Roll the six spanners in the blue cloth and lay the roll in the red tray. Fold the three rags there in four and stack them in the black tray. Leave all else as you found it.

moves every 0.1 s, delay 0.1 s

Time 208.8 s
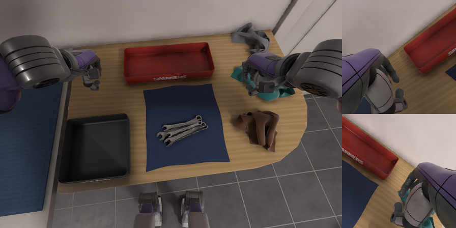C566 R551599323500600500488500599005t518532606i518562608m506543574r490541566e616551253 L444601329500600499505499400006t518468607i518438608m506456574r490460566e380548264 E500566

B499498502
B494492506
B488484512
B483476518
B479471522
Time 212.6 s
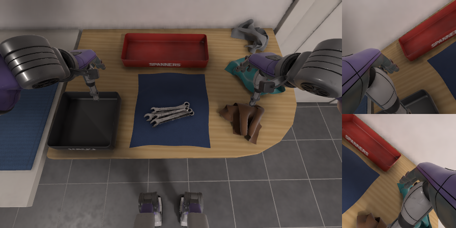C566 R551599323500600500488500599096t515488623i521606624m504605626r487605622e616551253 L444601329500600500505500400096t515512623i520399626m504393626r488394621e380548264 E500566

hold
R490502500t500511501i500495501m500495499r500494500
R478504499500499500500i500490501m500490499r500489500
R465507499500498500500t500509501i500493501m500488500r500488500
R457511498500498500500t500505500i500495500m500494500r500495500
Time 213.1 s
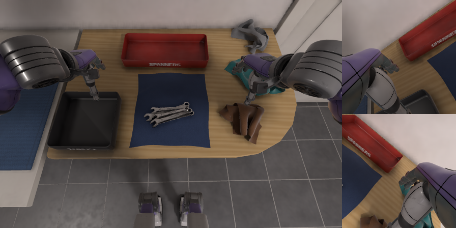C566 R543600323499600500486500599083t515498624i521597625m504596625r487596621e611559257 L443601329500600500505500400096t515512623i520399626m504393626r488394621e380548264 E500566

R454514497500498499500i501500500m500499500r500497500
R454515496500498499500t500507501i500497500m500499500
R454516496500497500500t500500501i500497500m500498500
R456517496t500499500e465525515
R456519496500498500500e465522513
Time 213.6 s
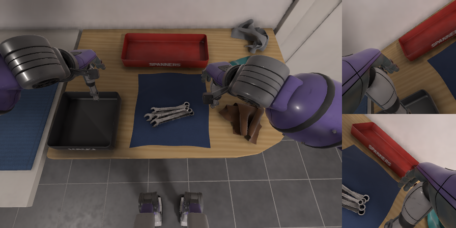C566 R520608321500600500483500598075t515502625i521593626m504593625r487593621e592577267 L444601329500600500505500400096t515512623i520399626m504393626r488394621e380548264 E500566

R456520495500497500500
R455522494500497500500
R455524493500498500500
R465528494500498500500
R478531495e485509496
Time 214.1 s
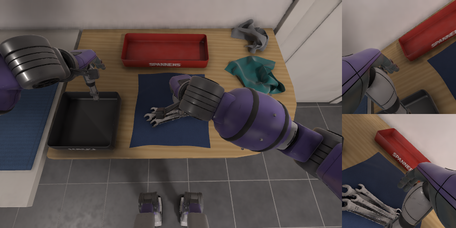C566 R498619319500600500479500598076t515501624i521593626m504593625r487593621e573587270 L444601329500600499505499400096t515512623i520399626m504393626r488394621e380548264 E500566

R489531497
R496527499
R500515499
hold
hold
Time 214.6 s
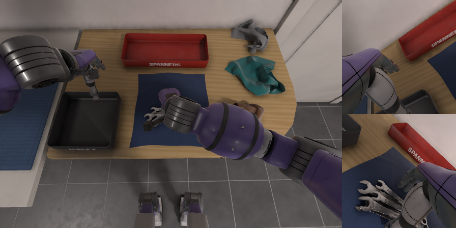C566 R494632317500600500478500598076t515501624i521593626m504593625r487593621e571589268 L444601329500600500505500400096t515512623i520399626m504393626r488394621e380548264 E500566

hold
R500501501501499500500
R500503501
R501504501501500501500
R501504500501500501500
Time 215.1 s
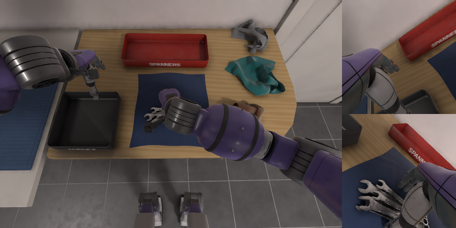C566 R494633318500600501477499597076t515501624i521593626m504593625r487593621e571589267 L443601329500600500505500400096t515512623i520399626m504393626r488394621e380548264 E500566

R500504500
hold
hold
hold
Rt500503500i500498500m500497500r500497500
Rt500505500i500496500m500495500r500494500
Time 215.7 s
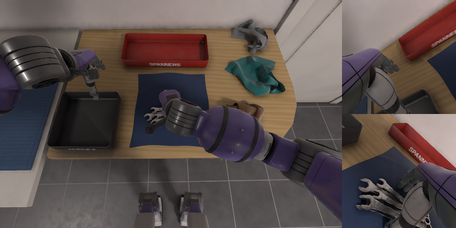C566 R494634318499600502477498597073t515503624i521591626m504591625r487591621e571589267 L443601329500600500505500400096t515512623i520399626m504393626r488394621e380548264 E500566

Rt500505500i500496500m500495500
Rt500505500i500496500m500495500r500495500
Rt500505500i500496500m500495500r500495500
Rt500505500i500496500m500495500r500495500
Rt500505500i500495500m500495500r500495500
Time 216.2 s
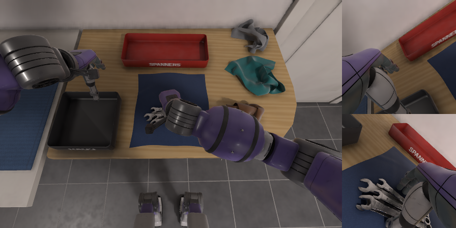C566 R494634318499600502477498597058t515511624i521585625m504583625r488582621e571589267 L444601329500600500505500400096t515512623i520399626m504393626r488394621e380548264 E500566

Rt500504500i500495500m500495500r500495500
Rt500504500i500495500m500495500r500495500
Rt500504500i500495500m500495500r500495500
Rt500499500i500495500m500495500r500495500
Ri500495500m500495500r500495500
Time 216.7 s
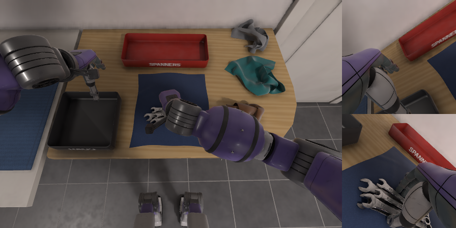C566 R494634318499600502477498597047t515514624i521577626m504575625r488574621e571589267 L444601329500600500505500400096t515512623i520399626m504393626r488394621e380548264 E500566

Ri500495500m500495500r500495500
Ri500495500m500495500r500495500
Ri500494500m500495500r500495500
Ri500494500m500495500r500495500
Ri500494500m500495500r500495500
